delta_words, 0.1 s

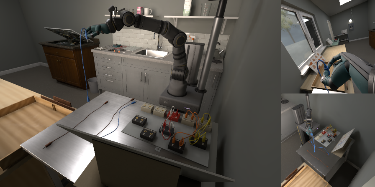R -246 89 673, -49 47 -74, -83 1 55, 2, tips 16 28 90, 17 48 91, 6 38 52. Base. Camera 621, 1 49 87, 100 -1 0

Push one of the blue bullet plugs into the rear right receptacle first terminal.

R right 7 down 36 away 23 ccw 4 close 2t501512494i501488493m500499500 B500500500
